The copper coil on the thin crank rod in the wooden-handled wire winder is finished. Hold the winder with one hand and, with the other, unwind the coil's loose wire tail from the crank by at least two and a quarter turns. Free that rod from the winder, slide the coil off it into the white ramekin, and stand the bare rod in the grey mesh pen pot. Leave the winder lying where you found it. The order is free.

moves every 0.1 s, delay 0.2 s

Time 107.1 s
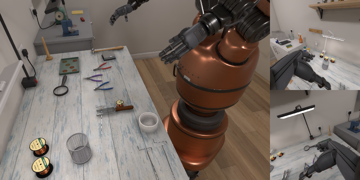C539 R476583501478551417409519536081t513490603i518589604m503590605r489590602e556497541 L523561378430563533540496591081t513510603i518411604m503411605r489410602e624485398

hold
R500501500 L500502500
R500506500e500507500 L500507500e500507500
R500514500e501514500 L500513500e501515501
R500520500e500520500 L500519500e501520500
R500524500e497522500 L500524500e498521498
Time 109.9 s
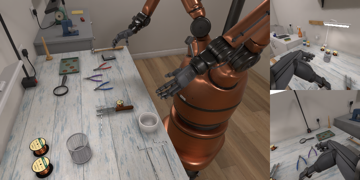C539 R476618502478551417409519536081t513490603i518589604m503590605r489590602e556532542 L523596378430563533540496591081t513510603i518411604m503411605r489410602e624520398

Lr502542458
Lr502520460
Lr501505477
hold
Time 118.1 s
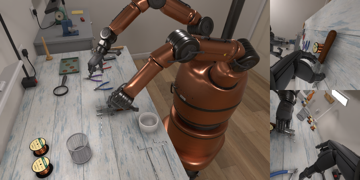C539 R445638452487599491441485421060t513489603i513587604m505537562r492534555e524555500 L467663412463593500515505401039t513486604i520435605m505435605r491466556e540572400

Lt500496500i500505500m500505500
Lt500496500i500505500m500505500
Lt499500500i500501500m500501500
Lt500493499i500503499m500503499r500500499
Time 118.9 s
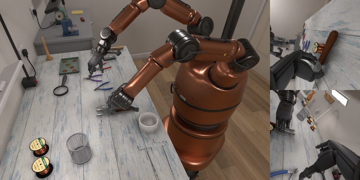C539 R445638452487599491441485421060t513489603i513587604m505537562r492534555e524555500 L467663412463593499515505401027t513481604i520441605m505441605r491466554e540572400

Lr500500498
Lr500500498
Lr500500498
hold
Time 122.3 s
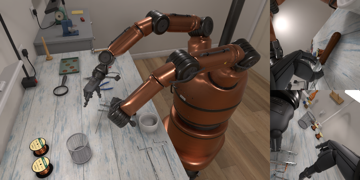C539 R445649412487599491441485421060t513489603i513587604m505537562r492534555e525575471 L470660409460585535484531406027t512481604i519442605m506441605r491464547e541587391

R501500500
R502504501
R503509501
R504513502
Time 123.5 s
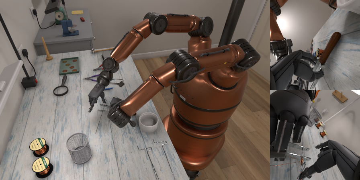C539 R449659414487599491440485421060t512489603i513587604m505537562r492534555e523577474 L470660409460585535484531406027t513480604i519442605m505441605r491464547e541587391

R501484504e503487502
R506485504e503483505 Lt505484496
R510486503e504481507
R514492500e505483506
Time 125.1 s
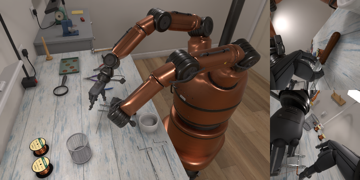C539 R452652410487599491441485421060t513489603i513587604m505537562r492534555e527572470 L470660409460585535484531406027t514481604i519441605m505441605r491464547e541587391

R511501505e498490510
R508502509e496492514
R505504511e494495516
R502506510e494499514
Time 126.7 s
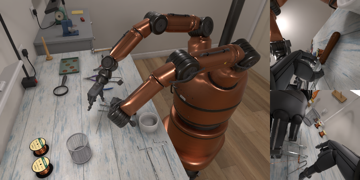C539 R448658414487599491441485421060t513489603i513587604m505537562r492534555e524577473 L470660409460585535484531406027t514481604i521442605m505441605r491464547e541587391

Re501501498
hold
hold
R500500500
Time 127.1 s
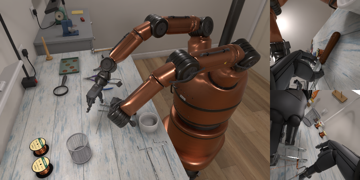C539 R447658412487599491441485421060t513489603i513587604m505537562r492534555e524579471 L470660409460585535484531406027t514481604i521442605m505441605r491464547e541587391

hold
R500499497
R501499492
R503497489
R503495491
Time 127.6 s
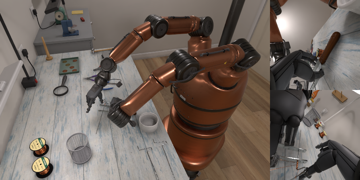C539 R447658411487599491440485421060t513489603i513587604m505537562r492534555e524580470 L470660409460585535484531406027t514481604i521442605m505441605r491464547e541587391

R503493493
R504493494 Lt502484496
R505494495
R506497497
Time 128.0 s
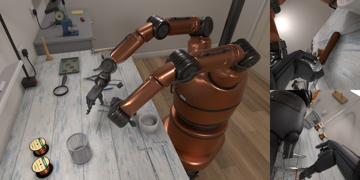C539 R448656407487599491441485421060t513489603i513587604m505537562r492534555e526580467 L470660409460585535484531406027t514481604i521442605m505441605r491464547e541587391

R508499498
R509499498
R508500499
R508501501
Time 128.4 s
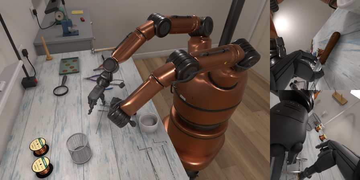C539 R451655406487599491441485421060t512489603i513587604m505537562r492534555e527577467 L470660409460585535484531406027t514481604i521442605m505441605r491464547e541587391

R508502503
R509502504
R508501506
R508500510
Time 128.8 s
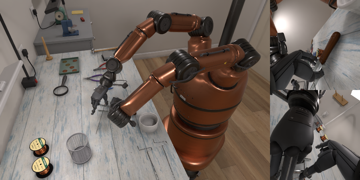C539 R454656407487599491440485421060t512489603i513587604m505537562r492534555e527574468 L470660409460585535484531406027t514481604i521442605m505441605r491464547e541587391

R505497512
R503495512
R500495512
R495495512
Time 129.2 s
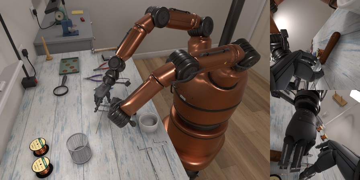C539 R457655411487599491440485421060t513489603i513587604m505537562r492534555e525569475 L470660409460585535484531406027t514481604i521442605m505441605r491464547e541587391

R492497511
R489498509
R487501506
R487503501e499512492
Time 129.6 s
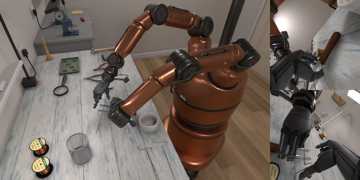C539 R454654416487599491440485421060t513489603i513587604m505537562r492534555e524568478 L470660409460585535484531406027t513481604i521442605m505441605r491464547e541587391

R487506497e500516489
R488507494e501518488
R491507492e501518488
R494506490e501517489
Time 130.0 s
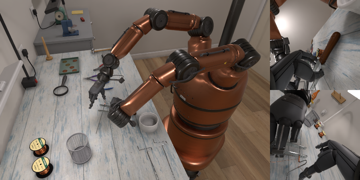C539 R449656416487599491440485421060t513489603i513587604m505537562r492534555e524573475 L470660409460585535484531406027t513481604i521442605m505441605r491464547e541587391

R497504491e502512492
hold
hold
hold
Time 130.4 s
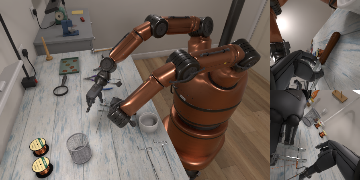C539 R447658412487599491441485421060t513489603i513587604m505537562r492534555e524580471 L470660409460585535484531406027t513481604i521442605m505441605r491464547e541587391

R501500499
R501500495 Lt502484496i498510497
R503500491
R503498491
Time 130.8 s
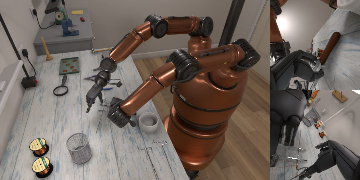C539 R447658412487599491440485421060t513489603i513587604m505537562r492534555e524580470 L470660409460585535484531406027t513481604i521442605m505441605r491464547e541587391

R503495493
R503493494
R503492494
R505495496
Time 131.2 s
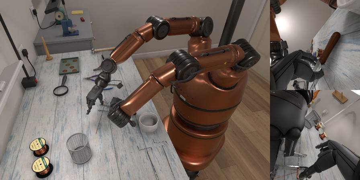C539 R448657408487599491441485421060t513489603i513587604m505537562r492534555e526580468 L470660409460585535484531406027t513481604i520442605m505442605r491464547e541587391

R506497497
R508498498
R509498498
R508500500
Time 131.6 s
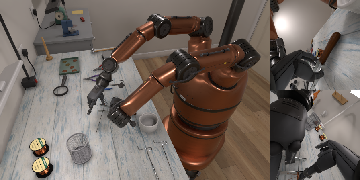C539 R450655406487599491441485421060t512490603i513587604m505537562r492534555e527578467 L470660409460585535484531406027t513481604i520442605m505442605r491464547e541587391

R508501501
R509502503
R509501505
R508499508
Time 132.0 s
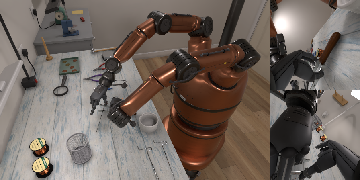C539 R454655406487599491441485421060t512490603i513587604m505537562r492534555e527575468 L470660409460585535484531406027t513481604i520442605m505442605r491464547e541587391

R507498510
R505497511
R501495513
R497495513
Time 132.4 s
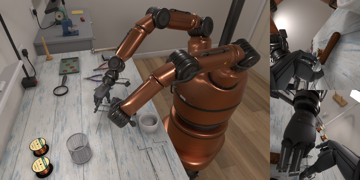C539 R457655410487599491440485421060t513490603i513587604m505537562r492534555e526570473 L470660409460585535484531406027t513481604i520442605m505442605r491464547e541587391

R494496512
R491499510
R488501508
R487504504
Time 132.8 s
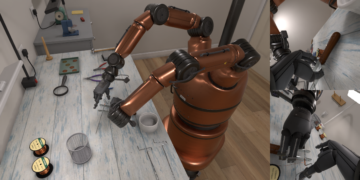C539 R455654415487599491440485421060t513489603i513587604m505537562r492534555e524568478 L470660409460585535484531406027t513481604i520442605m505442605r491464547e541587391

R488506501
R489507496
R490507493
R492507491
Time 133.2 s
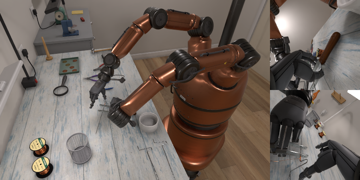C539 R450656416487599491440485421060t513489603i513587604m505537562r492534555e523572477 L470660409460585535484531406027t513481604i520442605m505442605r491464547e541587391

R496506489
R499503488
R501499488
R502496490
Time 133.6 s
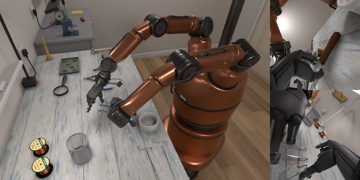C539 R447658412487599491441485421060t513489603i513587604m505537562r492534555e524579472 L470660409460585535484531406027t513481604i520442605m505442605r491464547e541587391

R503493492
R503493494
R504493495
R505495495
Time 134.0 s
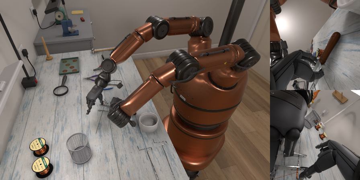C539 R448657408487599491441485421060t513489603i513587604m505537562r492534555e525580468 L470660409460585535484531406027t513481604i520442605m505442605r491464547e541587391

R507497496 Lt501484497m501509497
R508499498
R508499499e503492499
R508500500e503492500
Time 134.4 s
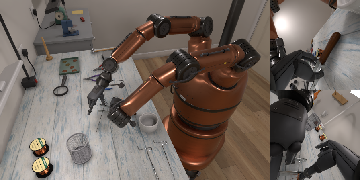C539 R450655406487599491441485421060t512489603i513587604m505537562r492534555e527578467 L470660409460585535484531406027t513481604i520442605m505442605r491464547e541587391

R508501501e501492503
R509502503e498492507
R509501505e497491509
R507499507e497490511
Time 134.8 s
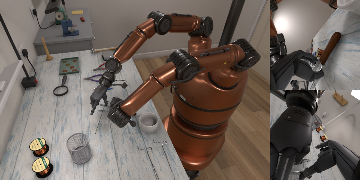C539 R454656406487599491441485421060t512489603i513587604m505537562r492534555e527574469 L470660409460585535484531406027t513481605i520442605m506442605r491464547e541587391

R506498508e497491511
Re498495508
R502499502 Lt503483496i499509498
hold
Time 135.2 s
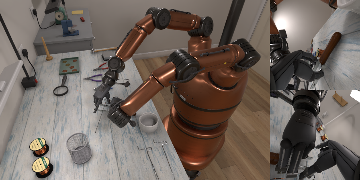C539 R457655409487599491440485421060t513489603i513587604m505537562r492534555e526571472 L470660409460585535484531406027t512481605i520442605m506441605r491464547e541587391

hold
R500493500t500501500i500499500e503496497
R500485500t500504501i500496501e506490496
R500475501t500505501e510483496
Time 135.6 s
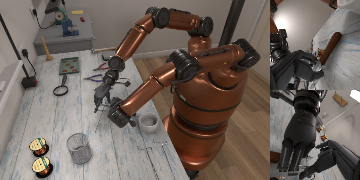C539 R457655409487599491440485421060t513490603i513587604m505537562r492534555e526570473 L470660409460585535484531406027t513481605i520442605m506441605r491464547e541587391

R500470502499501500500t500510502i500495501e511480497
R501475505496505497500t500505500i500501499e507482504
R502484508492510493500t500508501i500498500e501486512
R502492510490513492500t500517501i500487501m500500497r500500498e496490518 L500497501498500500500
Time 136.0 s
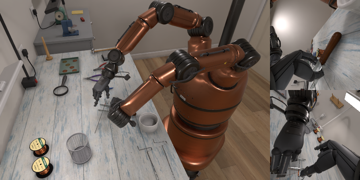C539 R457644410489599489438484423046t513498605i513577607m505537562r492534555e530562473 L470660409460585535484531406027t513481605i520442605m506441605r491464547e541587391

R502495510489513492500t500503499i500504498m500500501r500500501e493492522 L500493501495500501500
R503495510489513492500t500500499i500508498m500500501r500500501e491494526 L501490501492500502500
R503495511490513492500t500497499i500507497r500500501e489497531 L501487500490500502500
R503496511490513492500t500505500i500502499m500500499r500500499 L502486502489500502500
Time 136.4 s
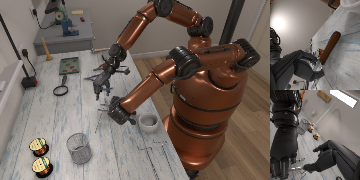C539 R458641413496597476424482438034t513507605i513570608m505537561r492534555e528559479 L470658409459586531484526405027t514481605i520442605m506442605r491464547e541584391

R503496510489513492500t500516499i500489500m500500497r500500497 L503487503490500502500
R503496510489513492500t500502500i500502499m500499500r500500501 L505489505493496501500
R503495510490513492500t500499500i500496499m500500501r500500501 L507490507497492500500
R503495509490513492500t500503499i500502499m500500501r500500501 L509491508499490500500
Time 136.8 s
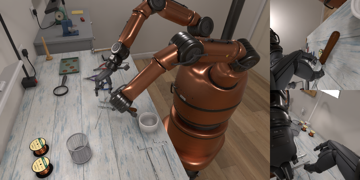C539 R459639418502592460410484460027t513514604i513570607m505537561r492534554e521561500 L471653410456588516486511402027t514481605i520442605m506442605r491464547e543569396

R503495510489513492500t501517498i501490500m500500498r500500498 L510491508499490500500
R503496511489513492500t500501500i500498499m500500501r500501500 L509493508500491500500
R503496511489513492500t500498500m500500501r500500501 L507495507500493500500
R504497509489513491500t499497500i499495499r500500501 L504497503500496500500
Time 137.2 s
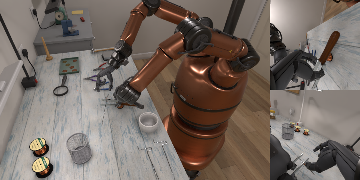C539 R460638422503585447403490478020t513520604i513568606m505536561r492534554e518565509 L475650413455589509499509400027t514481605i520442605m506442605r491464547e546561397

R504497510489512491500t499500500i500495500 Le503498496
R504496510490512492500t500501500i500495500 L500499500
R504496510490513492500t500504500i500496500
R504497510489513492500t501516497i501486497m500500498r500500498
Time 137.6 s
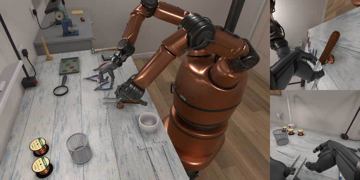C539 R462636426502575434400501498021t512517604i513563605m505536562r492534555e517570519 L476649414454589507504510401027t514481605i520442605m506442605r491464547e549557396

R503498509490513492500t500503500i500496500m500501500r500500499
R502505504492510494500t501512497i502487497m500500498r500500499e498517511
R502513499495506496500t500498501i500501501m500500501r500500501e496522506
R501516497497503498500t500503499i500496499m500500499r500500499
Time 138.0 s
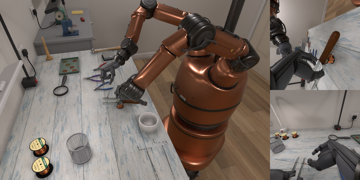C539 R463635429496563423403514517008t513525603i513554604m505537561r492534554e517576528 L476649414454589507504510401027t514481605i520442605m506442605r491464547e549557396

R500513496t499493502i498507502m500500502r500500501
R500508497m500500501
hold
R501500500i500502500
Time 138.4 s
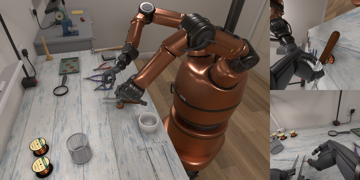C539 R463641428495561421403517519011t512523604i513556605m505537562r492534555e515583527 L476649414454589507504510401027t514481605i520442605m506442605r491464547e549558396

hold
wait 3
R501499499
hold
hold
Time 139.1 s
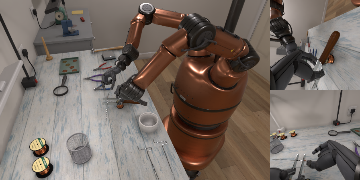C539 R463641428495561421403517519014t512521604i513558605m505537562r492534555e515583527 L476649414454589507504510401027t514481605i520442605m506442605r491464547e549558396

hold
R500502498
R500505496501499500500t501502500
R500507493502498500500t501506499i501496499m500500499
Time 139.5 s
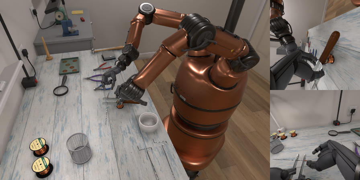C539 R463641428495561421403517519014t512521604i513558605m505537562r492534555e515583527 L476649414454589507504510401027t514481605i520442605m506442605r491464547e549558396

R499507492t500502500i500498500m499500500
R499507493501499500500t500504499i500497499m500500499
R500506495501499500500t500506499i500494499m500500498r500500498
Rt500501500i500499500m500500501r500500501
